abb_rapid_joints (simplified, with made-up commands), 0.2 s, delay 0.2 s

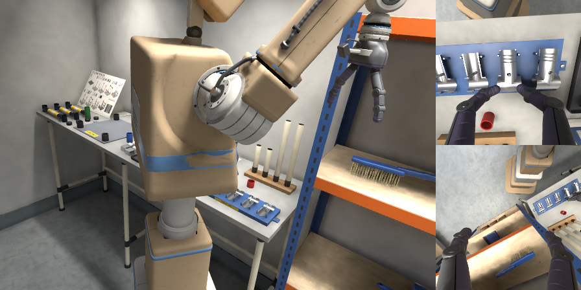R joints 149 12 -121 85 -85 58 60, 364 -188 532, 0 0 -100, 0 100 0, 126, tips 0 -74 146, 0 74 147. L joints 66 44 -103 109 -66 -26 94, 281 287 67, 0 0 -100, -54 84 0, 28, tips 0 23 145, 0 -22 146. Torso joints 688. Base. Camera -172 -676 670, 35 85 -39, 94 -34 10
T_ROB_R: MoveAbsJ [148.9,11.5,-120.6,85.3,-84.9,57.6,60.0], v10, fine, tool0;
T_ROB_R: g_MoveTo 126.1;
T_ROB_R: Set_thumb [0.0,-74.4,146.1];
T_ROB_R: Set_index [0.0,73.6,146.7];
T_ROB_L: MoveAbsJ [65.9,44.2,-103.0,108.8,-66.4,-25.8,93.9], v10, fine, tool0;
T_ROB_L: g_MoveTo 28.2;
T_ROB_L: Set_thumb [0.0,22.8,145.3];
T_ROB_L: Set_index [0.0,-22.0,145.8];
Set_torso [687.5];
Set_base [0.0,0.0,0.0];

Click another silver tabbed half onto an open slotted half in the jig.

T_ROB_L: MoveAbsJ [65.6,44.1,-103.0,108.5,-66.2,-26.0,93.6], v10, fine, tool0;
T_ROB_L: g_MoveTo 13.2;
T_ROB_L: Set_thumb [0.0,9.4,140.8];
T_ROB_L: Set_index [0.0,-2.5,138.3];
